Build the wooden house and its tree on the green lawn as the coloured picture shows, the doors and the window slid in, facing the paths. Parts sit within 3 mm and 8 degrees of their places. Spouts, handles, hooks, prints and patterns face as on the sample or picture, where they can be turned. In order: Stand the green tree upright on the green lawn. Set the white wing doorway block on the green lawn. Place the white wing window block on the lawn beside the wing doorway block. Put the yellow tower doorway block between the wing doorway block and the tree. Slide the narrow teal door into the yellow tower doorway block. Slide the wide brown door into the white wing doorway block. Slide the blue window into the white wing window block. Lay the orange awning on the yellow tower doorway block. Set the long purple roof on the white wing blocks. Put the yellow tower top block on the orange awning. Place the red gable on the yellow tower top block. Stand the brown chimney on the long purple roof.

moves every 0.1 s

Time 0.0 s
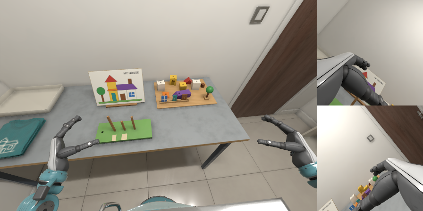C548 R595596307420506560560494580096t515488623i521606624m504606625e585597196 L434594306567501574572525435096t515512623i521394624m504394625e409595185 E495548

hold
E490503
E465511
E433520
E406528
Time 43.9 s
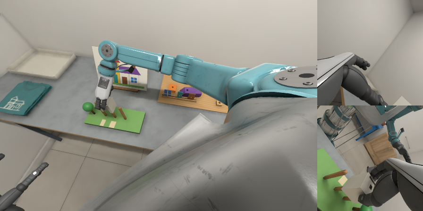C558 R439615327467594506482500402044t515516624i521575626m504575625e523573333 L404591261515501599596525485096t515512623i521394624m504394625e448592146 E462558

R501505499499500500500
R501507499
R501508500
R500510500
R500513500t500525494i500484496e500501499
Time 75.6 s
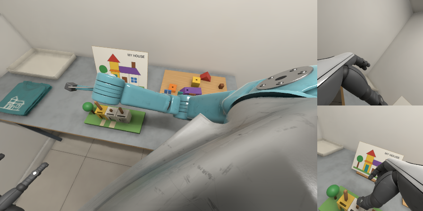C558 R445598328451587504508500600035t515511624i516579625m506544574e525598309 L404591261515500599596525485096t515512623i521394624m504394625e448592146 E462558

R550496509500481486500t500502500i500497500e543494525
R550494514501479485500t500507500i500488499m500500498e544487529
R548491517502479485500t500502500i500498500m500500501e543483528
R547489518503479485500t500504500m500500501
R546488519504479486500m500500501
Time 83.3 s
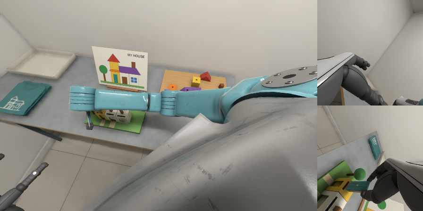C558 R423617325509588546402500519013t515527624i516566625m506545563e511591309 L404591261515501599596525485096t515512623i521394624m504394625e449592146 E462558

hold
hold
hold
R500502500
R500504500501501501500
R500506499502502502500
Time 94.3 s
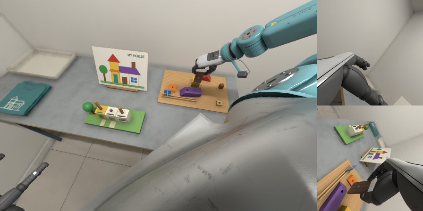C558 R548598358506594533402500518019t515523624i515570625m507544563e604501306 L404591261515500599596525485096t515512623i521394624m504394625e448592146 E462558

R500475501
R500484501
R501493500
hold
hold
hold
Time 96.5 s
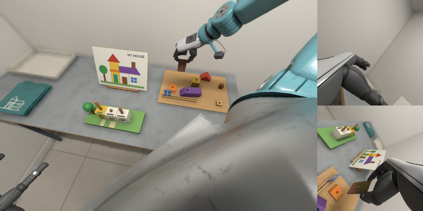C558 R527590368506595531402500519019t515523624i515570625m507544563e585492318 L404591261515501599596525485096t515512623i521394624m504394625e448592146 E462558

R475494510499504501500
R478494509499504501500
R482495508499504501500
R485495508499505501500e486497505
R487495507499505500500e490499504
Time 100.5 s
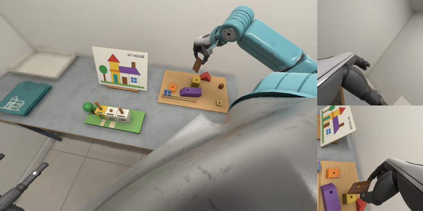C558 R548592373515599508455500589019t515523624i515570625m507544563e608563305 L404591261515501599596525485096t515512623i521394624m504394625e448592146 E462558

hold
R500486500
R497476498
R485493489500498500500
R473519480500496499500
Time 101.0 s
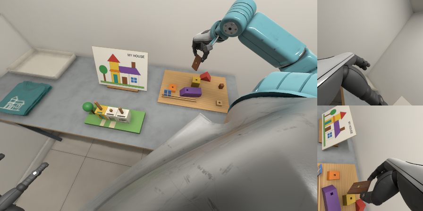C558 R544589370516598508453500588019t515523624i515570625m507544563e607561307 L404591261515501599596525485096t515512623i521394624m504394625e448592146 E462558

R467534476501492499500
R466537476501488499500e499493506
R466537476501486498500
R465535476501485498500e491487520
R466529477502486499500e487504516
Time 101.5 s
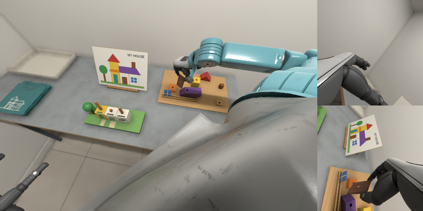C558 R527606359517598513437500577019t515523624i515570625m507544563e605556313 L404591261515501599596525485096t515512623i521394624m504394625e448592146 E462558

R466523479502488499500e482527509
R462518478501488499500
R456513476501486499500
R451507476502485499500
R449500477502485499500
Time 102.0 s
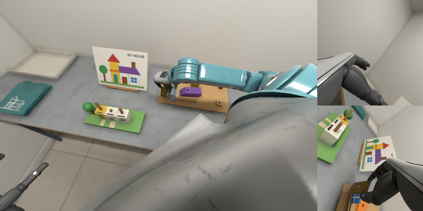C558 R503615346515596522418500558019t515523624i515570625m507544563e590576317 L404591261515501599596525485096t515512623i521394624m504394625e448592146 E462558

R450493478502485498500
R450487480502485498500
R451484481502485499500
R451484481502485500500
R451484481502485500500
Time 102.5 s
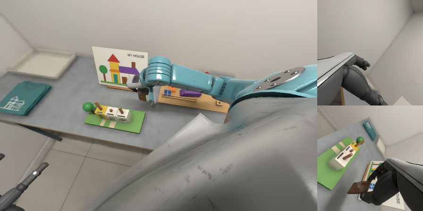C558 R476608336510595529406500533019t515523624i515570625m507544563e563588322 L404591261515501599596525485096t515512623i521394624m504394625e448592146 E462558

R451485482502485499500
R450488482502487499500
R449493482502491500500
R449500482501495501500
R450508483
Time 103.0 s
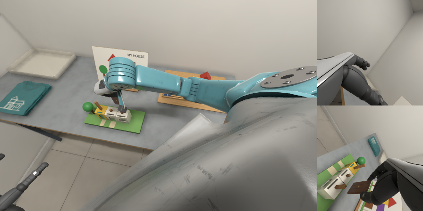C558 R449604326506594534401501516019t515523624i515570625m507544563e535589323 L404591261515501599596525485096t515512623i521394624m504394625e449592146 E462558

R457518486
R467527489
R481531494
R493529498
R499520500
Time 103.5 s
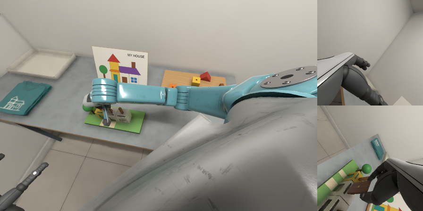C558 R437617322506594533401500516019t515523624i515570625m507544563e525592316 L404591261515501599596525485096t515512623i521394624m504394625e448592146 E462558

R501510500
hold
hold
hold
R500500501500500501500
R501502501501501502500
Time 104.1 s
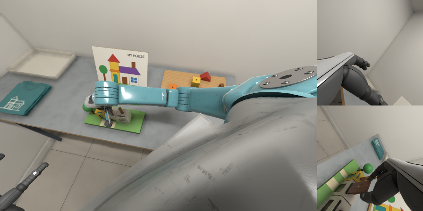C558 R437619322505594534401499516019t515523624i515570625m507544563e527593316 L404591261515501599596525485096t515512623i521394624m504394625e448592146 E462558

R502504500501501502500
R501505499
R500505500
R500506500
R500504500
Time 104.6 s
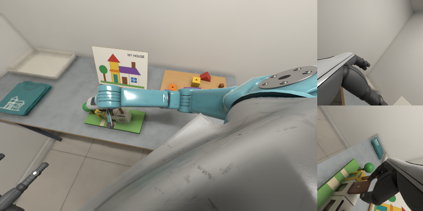C558 R437622322504594534402498517019t515523624i515570625m507544563e528594315 L404591261515501599596525485096t515512623i521394624m504394625e448592146 E462558

hold
hold
R500508500
R500517500
R500523500
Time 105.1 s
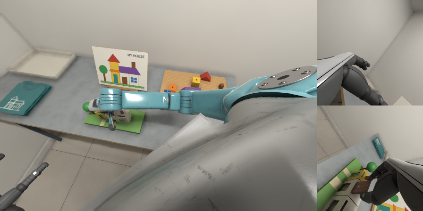C558 R437625322504594534401498517019t515523624i515570625m507544563e529595314 L404591261515501599596525485096t515512623i521394624m504394625e448592146 E462558

R500523500
R500519500499500501500
R500513500
R500507500500500500500
hold
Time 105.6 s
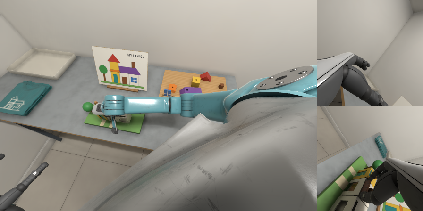C558 R437634322503594534402497517019t514523624i515570625m507544563e531597312 L404591261515501599596525485096t515512623i521394624m504394625e448592146 E462558

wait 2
Rt502512498i502488498
Rt501500500i500499500
Rt500499500i500501500
Rt500498500i500501500
Rt500498500i500501500
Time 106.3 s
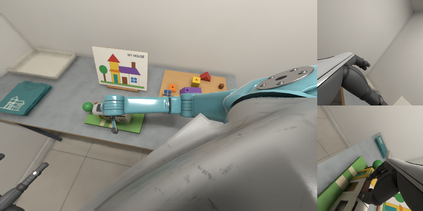C558 R437634322503594534402497517022t514521624i515572625m507544563e531597312 L404591261515501599596525485096t515512623i521394624m504394625e448592146 E462558

Rt500497500i500502500
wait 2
Rt500498500
hold
Rt500497500
hold
Rt501497500
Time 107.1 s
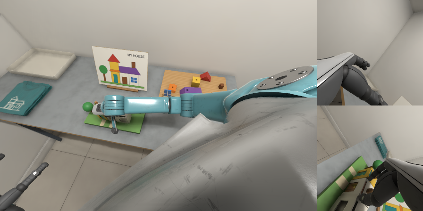C558 R437634322503594534402497517026t514518624i515574625m507544563e531597312 L404591261515501599596525485096t515512623i521394624m504394625e448592146 E462558

Rt501498500
hold
R500492501t501493500i500506500m500499504
R500478501t501492501m500500506e496493509
R505466504t501495501i500506500m500500506
R515461509t500499500m500500506
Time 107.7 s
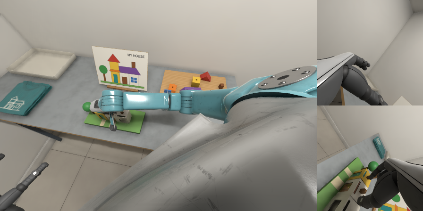C558 R438626323503594534402497517036t515510624i515580625m507544568e530595315 L404591261515501599596525485096t515512623i521394624m504394625e448592146 E462558

R527465517t500502500m500500505
R537475524m500500504
R543485529
R545493531501500499500
R545500531502500499500
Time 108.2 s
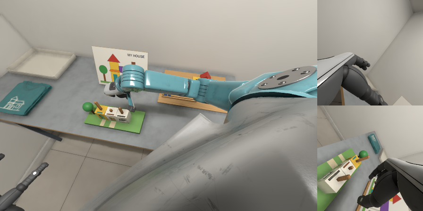C558 R457614336503594534401497517035t515512624i515581625m507544574e548590323 L404591261515501599596525485096t515512623i521394624m504394625e448591146 E462558

R544505531503501499500
R544508531503501499500
R544511531504501498500
R545514529504501498500
R545517526504500498500
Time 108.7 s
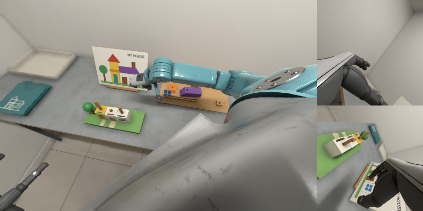C558 R481618352506591540402498518035t515512624i515581625m507544574e574581324 L404591261515501599596525485096t515512623i521394624m504394625e448591146 E462558

R546519523504500499500
R546522519503501499500
R544523515503501499500
R540523511503501499500
R533520508502500499500
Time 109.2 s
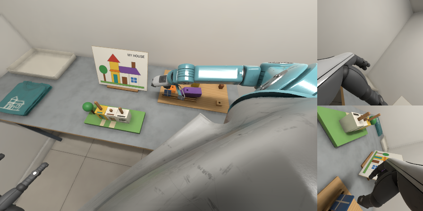C558 R505629362508589546402499519035t515512624i515581625m507544574e593569320 L404591261515501599596525485096t515512623i521394624m504394625e448592146 E462558

R526516506
R517511504
hold
hold
hold
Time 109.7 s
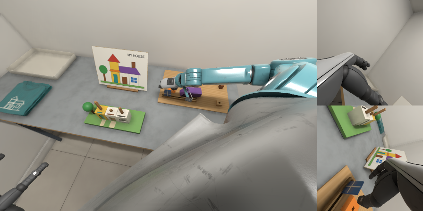C558 R512634363508588546402499518035t515512624i515581625m507544574e597565318 L404591261515501599596525485096t515512623i521394624m504394625e448592146 E462558

hold
R500507501
R500515502500501499500
R501517503
R500514503
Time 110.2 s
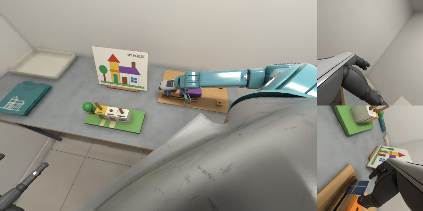C558 R513640364509588546402500519035t515512624i515581625m507544574e595568318 L404591261515501599596525485096t515512623i521394624m504394625e448592146 E462558

R500508502
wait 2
Rt500503500i500497500
Rt500505500i500495500
Ri500495500
Rt500504500i500495500
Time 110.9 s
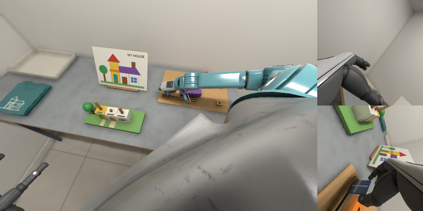C558 R512641365509588546402500519029t515516624i515577626m507544574e595570317 L404591261515501599596525485096t515512623i521394624m504394625e448592146 E462558

Rt500504500i500495500
Rt500504500i500495500
Rt500504500i500494500
Rt500504499i500495499
Rt501513497i502487497m500500498
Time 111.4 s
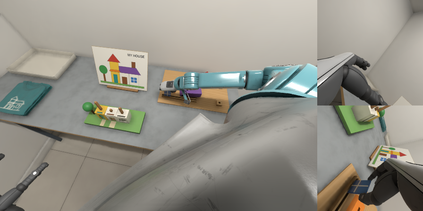C558 R512641365509588546402500519024t515519625i515572626m507544574e595570317 L404591261515501599596525485096t515512623i521394624m504394625e448592146 E462558

Rt502522495i503479494m500500497
Rt502524494i503478493m500500497
Rt502524494i503477493m500500497
Rm500500497
Rm500500497
Rm500500497
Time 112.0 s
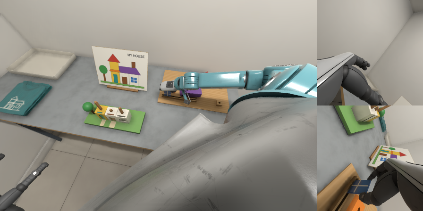C558 R512641365509588546402500519022t516520624i516571625m507544568e595570317 L404591261515501599596525485096t515512623i521394624m504394625e448592146 E462558

R500497500
R500486499m500500497
R497473498
R485467489m500500497e499489508
R472467480
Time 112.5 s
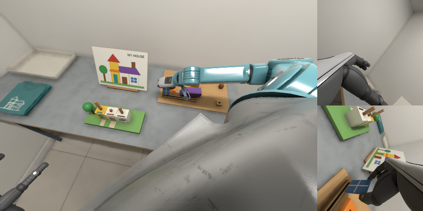C558 R508630362509588546402500519022t516520624i516571625m507544564e595566319 L403591261515501599596525485096t515512623i521394624m504394625e448592146 E462558

R465468475
R463470474500500501500
R461473473500499501500
R460476472
R459478471
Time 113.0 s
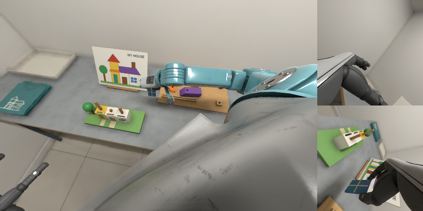C558 R490616349508588546402499519022t516520624i516571625m507544563e582578322 L403591261515501599596525485096t515512623i521394624m504394625e448592146 E462558

R459481471
R459483470
R459484469500500501500
R458484468
R459486467
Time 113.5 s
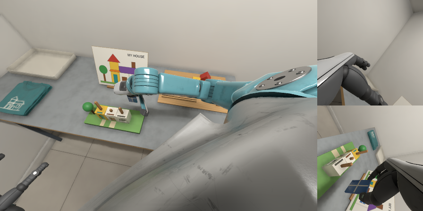C558 R465606331507588546402499519022t516520624i516571625m507544563e553591322 L404591261515501599596525485096t515512623i521394624m504394625e448592146 E462558

R459493467499499500500
R462502469e455506489
R474517479500499501500
R487531490
R496533497
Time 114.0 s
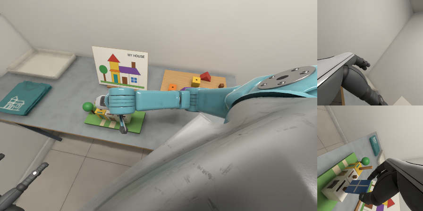C558 R451613320507588546402498518022t516520624i516571625m507544563e535595316 L404591261515501599596525485096t515512623i521394624m504394625e448592146 E462558

R500526499
R501514500
hold
R500501500
hold
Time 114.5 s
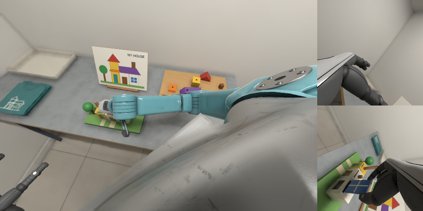C558 R451618320506589546402498517022t516520624i516571625m507544563e538597315 L404591261515501599596525485096t515512623i521394624m504394625e448592146 E462558

hold
R500502500
R500505501501501500500
R500506501
R500506500
